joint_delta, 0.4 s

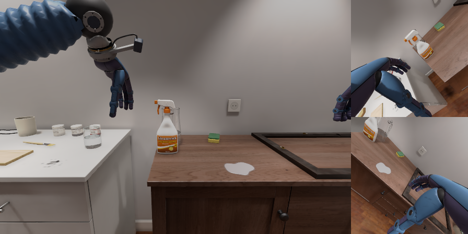R joints 143 76 -77 116 93 -98 41, 582 -447 258, 0 0 -100, 100 0 0, 116, tips 15 -27 139, 23 111 142, 6 111 142, -11 111 137. L joints 138 43 -77 107 85 -98 62, 705 158 270, 0 0 -100, -100 0 0, 116, tips 15 27 139, 23 -111 142, 6 -111 142, -10 -112 137. Torso joints 98. Camera 249 -2 343, 98 0 -21, 0 -100 0

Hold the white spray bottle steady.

R500500500499500500500500 L500499500499501499499486i494500500m498554482r499551491
